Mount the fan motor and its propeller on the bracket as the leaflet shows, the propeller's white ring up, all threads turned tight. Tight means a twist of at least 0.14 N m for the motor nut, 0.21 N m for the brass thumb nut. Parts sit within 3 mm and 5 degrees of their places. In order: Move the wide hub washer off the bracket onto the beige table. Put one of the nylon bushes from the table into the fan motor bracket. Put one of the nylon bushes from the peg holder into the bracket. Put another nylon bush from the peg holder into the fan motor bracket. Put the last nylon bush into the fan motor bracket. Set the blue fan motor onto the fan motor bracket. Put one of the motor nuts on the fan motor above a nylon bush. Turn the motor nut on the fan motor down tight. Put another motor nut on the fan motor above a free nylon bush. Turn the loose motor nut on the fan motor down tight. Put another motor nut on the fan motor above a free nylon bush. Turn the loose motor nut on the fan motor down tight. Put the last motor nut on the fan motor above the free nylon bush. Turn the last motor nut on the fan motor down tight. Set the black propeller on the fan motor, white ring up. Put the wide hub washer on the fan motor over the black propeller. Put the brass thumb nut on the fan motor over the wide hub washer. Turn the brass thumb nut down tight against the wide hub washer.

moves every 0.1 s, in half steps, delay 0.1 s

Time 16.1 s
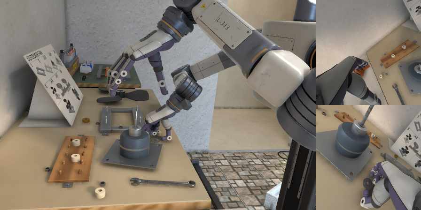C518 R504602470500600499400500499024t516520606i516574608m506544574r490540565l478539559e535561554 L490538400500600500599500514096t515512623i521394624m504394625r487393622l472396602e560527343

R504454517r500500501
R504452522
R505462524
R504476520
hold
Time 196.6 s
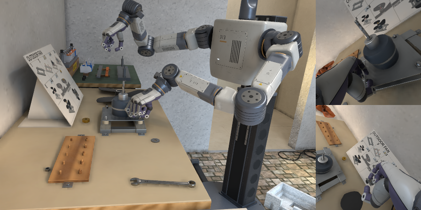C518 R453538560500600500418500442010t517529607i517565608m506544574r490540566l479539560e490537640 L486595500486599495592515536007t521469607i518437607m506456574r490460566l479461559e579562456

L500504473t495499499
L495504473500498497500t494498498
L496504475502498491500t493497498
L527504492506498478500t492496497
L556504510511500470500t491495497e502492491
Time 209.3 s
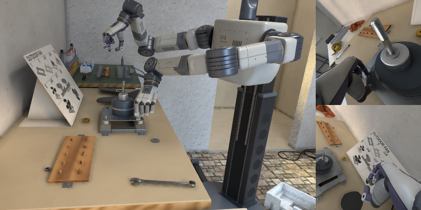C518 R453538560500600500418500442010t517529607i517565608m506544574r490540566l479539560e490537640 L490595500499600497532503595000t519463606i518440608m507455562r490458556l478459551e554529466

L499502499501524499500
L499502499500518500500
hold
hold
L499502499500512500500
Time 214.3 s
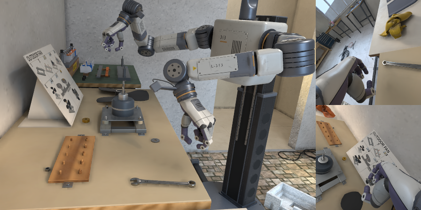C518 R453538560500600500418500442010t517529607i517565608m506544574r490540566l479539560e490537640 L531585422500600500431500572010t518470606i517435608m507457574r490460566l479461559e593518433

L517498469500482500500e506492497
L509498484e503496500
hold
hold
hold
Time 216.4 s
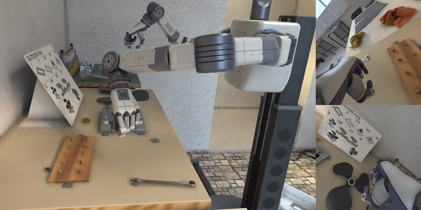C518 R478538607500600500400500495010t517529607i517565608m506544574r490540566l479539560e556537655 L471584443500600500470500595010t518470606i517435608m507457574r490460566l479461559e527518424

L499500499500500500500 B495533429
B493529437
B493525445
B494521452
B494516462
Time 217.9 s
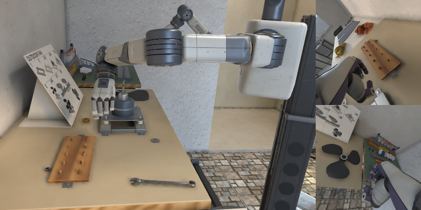C518 R511538625500600500403500525010t517529607i517565608m506544574r490540566l479539560e596537648 L454584470500600500500500600010t518470606i517435608m507457574r490460566l479461559e505518434

L487506467500498500500
L479510449
L474512436500498500500
L467516421500496500500
L462518411e513502471
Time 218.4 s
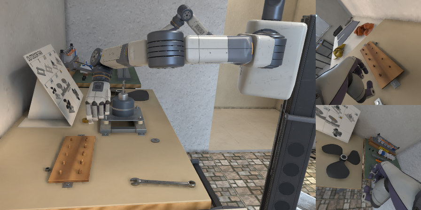C518 R511538625500600500403500525010t517529607i517565608m506544574r490540566l479539560e596537648 L450586461500600500499500600011t517471606i517434608m507457574r490460566l479461559e506519429

L462520405500496500500e514500472
L463520404499496501500
L462520403499496501500
L460520404499496501500
L462518405500496500500
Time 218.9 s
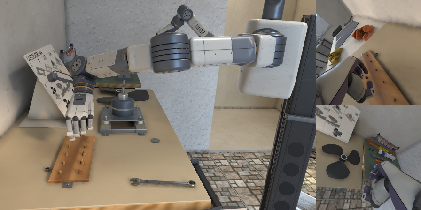C518 R511538625500600500403500525010t517529607i517565608m506544574r490540566l479539560e597536648 L440591436500600500495500600011t517471606i517434608m507457574r490460566l479461559e509521423

L465518414500496500500
L470514426
L475510439499498501500
L481508453
L487506467499498501500
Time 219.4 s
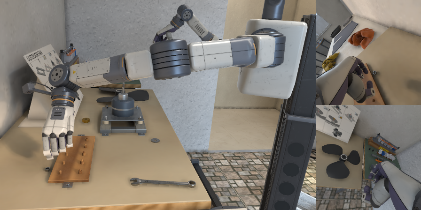C518 R511538625500600500403500525010t517529607i517565608m506544574r490540566l479539560e597536648 L432595417501600500493500600011t517471606i517434608m507457574r490460566l479461559e508525425

L494504483
L497502494
hold
hold
hold
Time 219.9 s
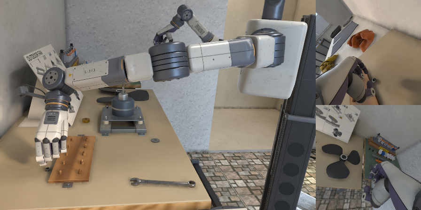C518 R511538625500600500403500525010t517529607i517565608m506544574r490540566l479539560e597536648 L431596414500600500492500600011t517471606i517434608m507457574r490460566l479461559e508526426

hold
hold
hold
L499498499
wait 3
L500514503
L500528503501502501500
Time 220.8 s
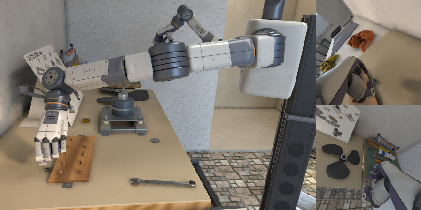C518 R511538625500600500403500525010t517529607i517565608m506544574r490540566l479539560e597536648 L430595414500600500492500600011t517471606i517434608m507457574r490460566l479461559e508526426

L500540503e495514509
L499538501
L499532501
L500522500
hold
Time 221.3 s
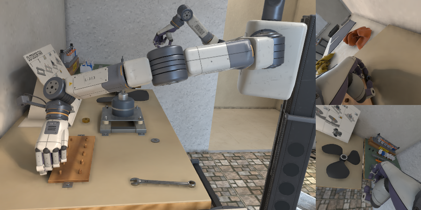C518 R511538625500600500403500525010t517529607i517565608m506544574r490540566l479539560e596537648 L430603414500600500493500600011t517471606i517434608m507457574r490460566l479461559e507529428

Li500500501
hold
Lt500495500i500504501
hold
Li500504501
Li501504500
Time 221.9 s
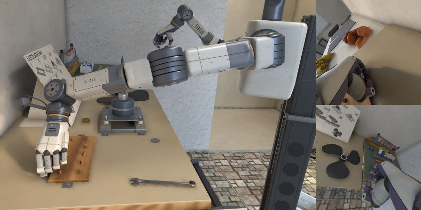C518 R511538625500600500403500525010t517529607i517565608m506544574r490540566l479539560e596537648 L430604414499600500493500600006t518468606i518437607m507457574r490460566l479461559e507530428

Li501504500
Lt500503500i501504500
Lt500503500i500500501
Lt500498499i500502499m500500499r500500499
Lt501493497i501505497m500500497r500500497l500500497
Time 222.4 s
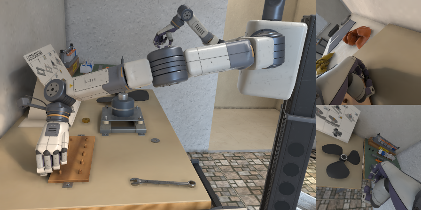C518 R511538625500600500403500525010t517529607i517565608m506544574r490540566l479539560e596537648 L430604414499600500493500600005t518469606i519441607m507457574r490460566l479461559e507530428

Lt501490496i501508496
Lm500500497r500500497l501500497
Lm500500497r500500497l501499498
L500504500501500499500i501508497m500500497l501499498
Lm500500497r500500497l500500498
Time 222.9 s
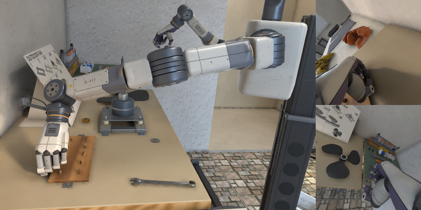C518 R511538625500600500403500525010t517529607i517565608m506544574r490540566l479539560e596537648 L430604414499600500493500600002t518466606i518441606m507456570r490460562l479461556e507530429

Lm500500497r500500497l500500498
L500502500
L500490503m500500497r500499498l500499498
L502478507500502500500
L505470518500508500500t500491496i502509496m500499497r500499498l500499498
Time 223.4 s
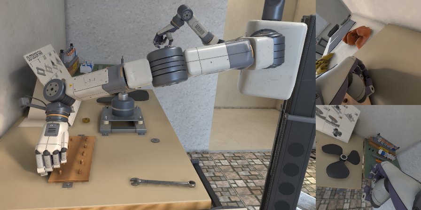C518 R511538625500600500403500525010t517529607i517565608m506544574r490540566l479539560e596537648 L430603415500600501493499600002t518466606i518442607m507456565r490460558l478460553e508528428

L511470532500514500500
L513478542500526500500
L512488543500534500500i501509495m500499499r500498499l500499499
L512494541501540499500
L513494542501540499500e518478468
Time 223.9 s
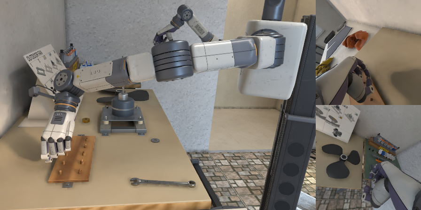C518 R511538625500600500403500525010t517529607i517565608m506544574r490540566l479539560e596537648 L433598422500600500509500600002t518466606i519442608m507455563r490459556l478459551e510524421

L513494542500542500500
L513494542500540500500
L513496542500540500500
L510494542501540499500
L512494541501542501500
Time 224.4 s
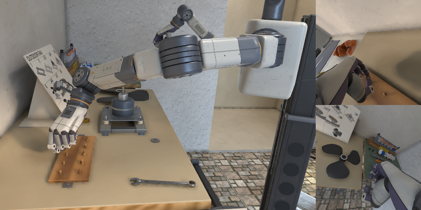C518 R511538625500600500403500525010t517529607i517565608m506544574r490540566l479539560e597537648 L436596433500600500545500589002t518466606i518442608m507455562r490457556l478458551e515520413

L512492541501540501500
L513494542500540500500
L512494543501540499500
L512494541500542500500e512490484
L512494541501540501500e511488485
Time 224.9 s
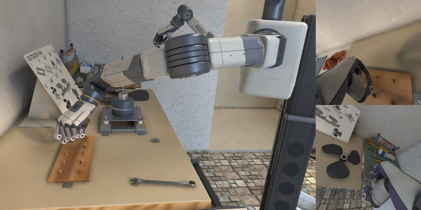C518 R511538625500600500403500525010t517529607i517565608m506544574r490540566l479539560e597536648 L439595443500600500571500571002t518466606i518442608m507455562r490457556l478458551e518519409

L512494541500540500500
L513494539501540499500
L512492541500542500500
L512494541501540501500
L512494543501540501500
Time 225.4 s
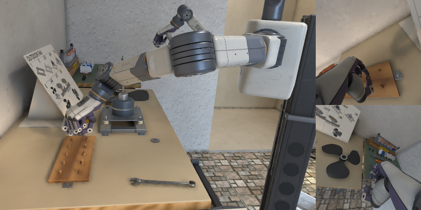C518 R511538625500600500403500525010t517529607i517565608m506544574r490540566l479539560e596537648 L442593452500600500591499542002t518466606i518442608m507455562r490457556l478458551e520518406

L512494541500540500500
L512494541500542500500
L512494541500540500500
Re500502500 L513494542501540499500e501490499
L513494542501540499500
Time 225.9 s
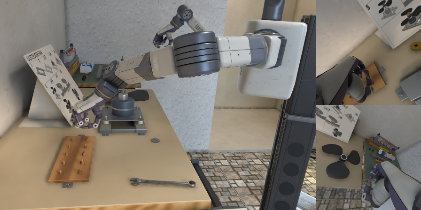C518 R511538625500600500403500525010t517529607i517565608m506544574r490540566l479539560e596537648 L445592463500600500600500508002t518466606i518442608m507455562r490457556l478458551e522517404

L510494542500540500500
L512494541501540501500
L512494541501540501500
L512494541500540500500
L512494541500540500500
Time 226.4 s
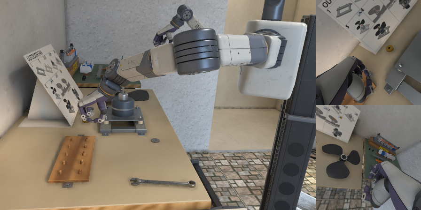C518 R511538625500600500403500525010t517529607i517565608m506544574r490540566l479539560e596537648 L448590473500600501597500474002t518466606i518442608m507455562r490457556l478458551e522516404

L512494541501540499500
Re500500500 L513494542501542499500e489490512
L513492542500542500500e488486516
Re500500500 L512492541500540500500e488492516
L512494541500540500500e487498518
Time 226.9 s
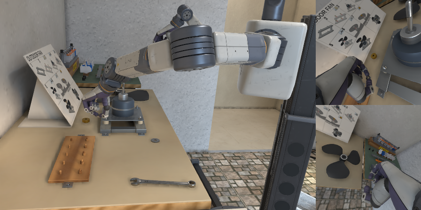C518 R511538625500600500403500525010t517529607i517565608m506544574r490540566l479539560e596537648 L451589483500600500582500442002t518466606i518442608m507455562r490457556l478458551e519514407

Re504492501 L512494541500540500500e485502516
L512496541501540501500e485506519
L512492538500538500500e485506519
L511496532500534500500
L505496521500520500500
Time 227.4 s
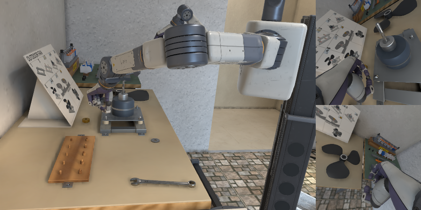C518 R511538625500600500403500525010t517529607i517565608m506544574r490540566l479539560e596537648 L454587493500600500558500418002t518466606i518442608m507455562r490457556l478458551e516515411

hold
L500500500
hold
Li502510494r499499500
L501508499
L501520496
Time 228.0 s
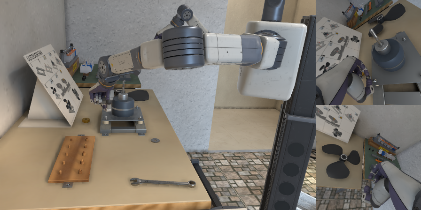C518 R511538625500600500403500525010t517529607i517565608m506544574r490540566l479539560e596537648 L455587496500600500550500414002t518466606i518442608m507455562r490457556l478458551e515516413

L501528496
L500526497
L500518500
hold
hold
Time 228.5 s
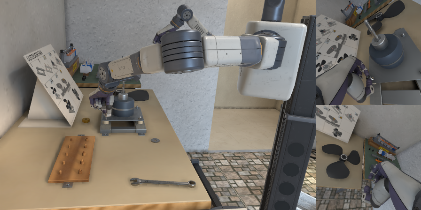C518 R511538625500600500403500525010t517529607i517565608m506544574r490540566l479539560e596537648 L455592495500600500551500414002t518466606i518442608m507455562r490457556l478458551e515518413

hold
hold
Lt500492496
L499500501500502500500
L499504501
L500508500
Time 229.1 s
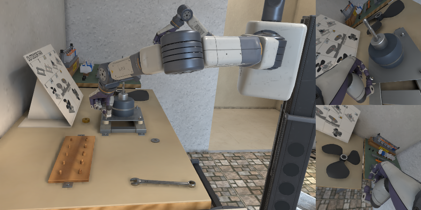C518 R511538625500600500403500525010t517529607i517565608m506544574r490540566l479539560e596537648 L455592495500600500550500413002t517466606i518442608m507455562r490457556l478458551e515518413

L500510500
L500510500
L499510499
L499508499
L499506499
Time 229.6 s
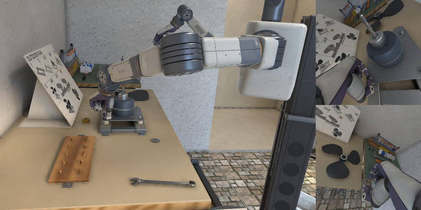C518 R511538625500600500403500525010t517529607i517565608m506544574r490540566l479539560e596537648 L455594496500600500550500413003t518466606i518442607m507455562r490457556l478458551e514519414

L500500500
hold
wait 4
L499500499t500495498i501505497
Lt500499500i500501500
Lt500502500i500498500
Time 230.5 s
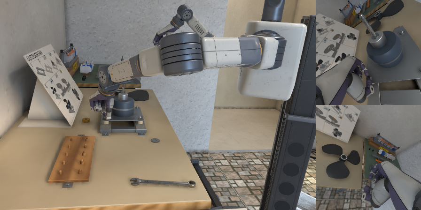C518 R511538625500600500403500525010t517529607i517565608m506544574r490540566l479539560e596537648 L455594496500600500550500413003t518466606i518442607m507455562r490457556l478458551e514519414

Lt500504500i500496500
hold
Lt500502500i499497500m500500501r500501501l500500501
L496502496501500501500m500501505r500502503l500502504
L485504487504500504500t500499500m500502507r501503505l500501503
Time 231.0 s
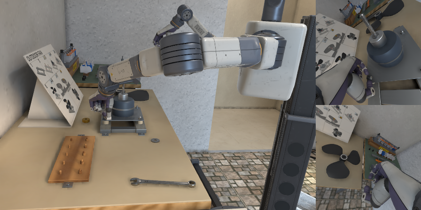C518 R511538625500600500403500525010t517529607i517565608m506544574r490540566l479539560e596537648 L455594495500600500550500413008t518470606i518438608m507455564r490458557l478458552e514519413

L488506475503500503500m500502507r500502506l501501504
L507504466494500497500m500501507r500501504
L517502478488500492500l501502504
L512498505488500492500r500500502
L505498527490500493500r500500502l501501503
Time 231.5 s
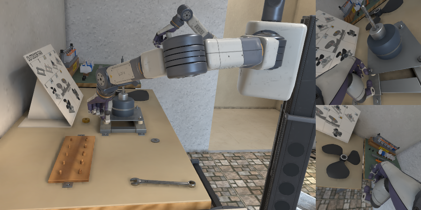C518 R511538624500600500403500525010t517529607i517565608m506544574r490540566l479539560e596537648 L455595490502600496550496414007t518469606i518437608m507457573r490460563l479461557e516519412

L510500528r500500502l500500502
L521500522r500500502
L524500509
L522500496501500501500
L517502491506500503500
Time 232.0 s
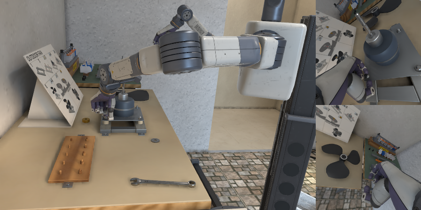C518 R511538625500600500403500525010t517529607i517565608m506544574r490540566l479539560e596537648 L458595494503600494550493414008t518469606i517435608m507457574r490460566l478461559e514518414

L499502507515500508500i501504499
L471502544525500514500e493516510
L464500548528500517500
L484500512520500513500i500500499
L495500476512500508500i500499500
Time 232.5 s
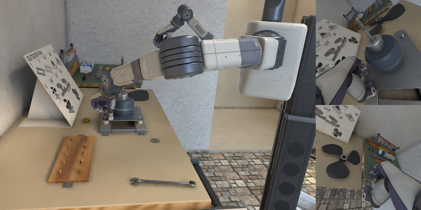C518 R511538625500600500403500525010t517529607i517565608m506544574r490540566l479539560e596537648 L455595500495599509550510414008t520471607i518438608m507457574r490460566l478461559e514521414

L491500468
L483500480t495500500
L478502491501500501500
L479502502499500499500t496499499
L483500509496500496500t498499499
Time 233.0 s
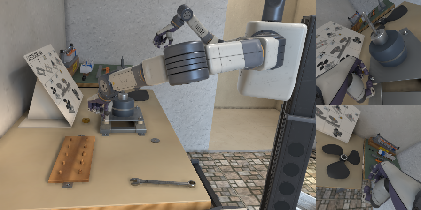C518 R511538624500600500403500525010t517529607i517565608m506544574r490540566l479539560e596537648 L452595496493599513549515414007t516469606i518437608m507457574r490460566l478461559e517524410

L501500490487500491500
L529500453475500486500t501500500
L534500447472500486500
L519498488478500488500t502500500e487474515
L505500527488500492500
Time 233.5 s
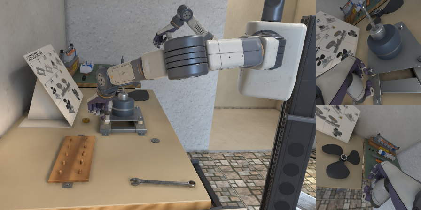C518 R511538624500600500403500525010t517529607i517565608m506544574r490540566l479539560e596537648 L455595489502600496550496414007t516469606i518436608m507457574r490460566l478461559e516519411

L506500535t501500501
L517500523
L524500509i500502499
L522500496501502501500
L518502492506500503500i500504499
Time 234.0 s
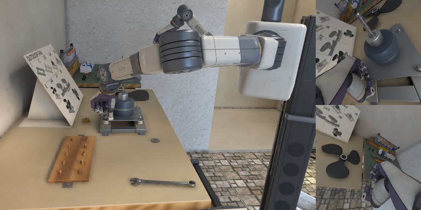C518 R511538625500600500403500525010t517529607i517565608m506544574r490540566l479539560e596537648 L458595494504600494550493414008t517469607i517434609m507457574r490460566l478461559e514518414

L499502510515500508500
L472502545525500514500i501505498
L464502548528500517500
L482502511520500513500i500500499
L495500473512500508500t498498499i499499501
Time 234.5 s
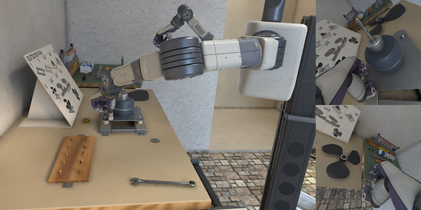C518 R511538625500600500403500525010t517529607i517565608m506544574r490540566l479539560e596537648 L455595500494599510550512414007t520470607i518439607m507457574r490460566l478461559e515522412

L491502468i500498501
L482502481t495500499i500499501
L478502494t495499499
L480502504499500499500
L483500509494500497500
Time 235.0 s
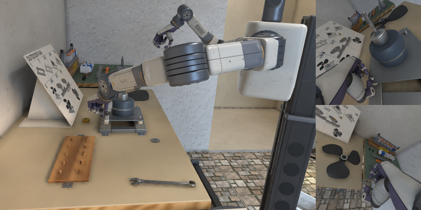C518 R511538624500600500403500525010t517529607i517565608m506544574r490540566l479539560e596537648 L452595496493599512550514414007t516469606i518437608m507457574r490460566l478461559e517524410

L497500500490500493500t500499500e489486515
L519500479485500492500t501500500
L529500475487500494500
L521500492493500496500t502500501
L508498510
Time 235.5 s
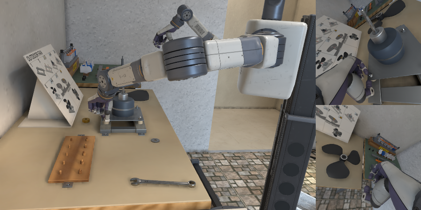C518 R511538624500600500403500525010t517529607i517565608m506544574r490540566l479539560e597536648 L455595493497600504550505414007t516469606i518436608m507457574r490460566l478461559e516521411

L502500513
hold
Lm499500501
L501500499
L499500499
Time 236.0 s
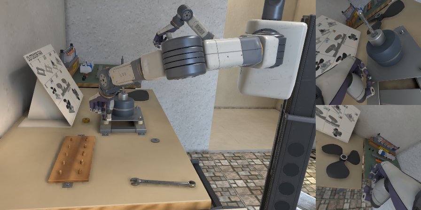C518 R511538625500600500403500525010t517529607i517565608m506544574r490540566l479539560e597536648 L455595495498600504550504413007t517469607i518437608m506457574r490460566l478461559e516521412

L488502495
L481500488499500499500
L496500475493500496500
L514500470487500494500
L516500488485500492500
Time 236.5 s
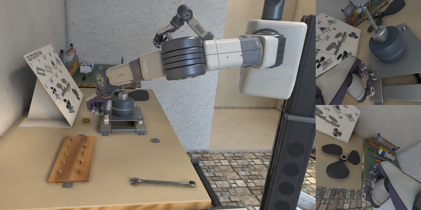C518 R511538625500600500403500525010t517529607i517565608m506544574r490540566l479539560e597536648 L454595491500600499550499414007t517469607i518436608m506457574r490460566l478461559e516520411

L506500517490502493500
L507500528494502495500
L515500525
L523502513i500501499
L524502503i500502499
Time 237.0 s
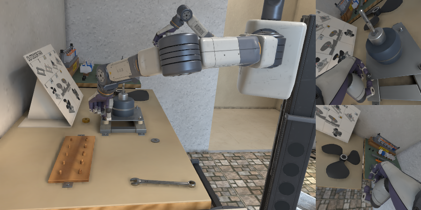C518 R511539625500600500403500525010t517529607i517565608m506544574r490540566l479539560e597536648 L456595494504600494550493413008t517469607i518435608m506457574r490460566l478461559e514519414

L520502493503500503500i500503499
L510502495509500505500
L484502526519500512500
L464500554528500517500i500504499e487522520
L470500535526500516500i500502499e499520504
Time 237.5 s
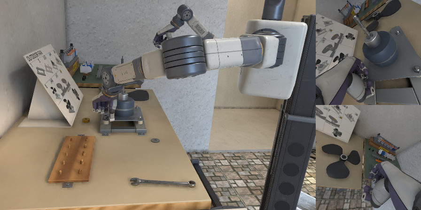C518 R511538624500600500403500525010t517529607i517565608m506544574r490540566l479539560e597536648 L457595497499600502550503413007t517469607i518437608m506457574r490460566l478461559e516520412

L491500489517500511500t499500499i500500499e519514476
L496502466i500499500e520506472
L487502472t496500499e511504485
L478502485t495500500
L476502497t495499500
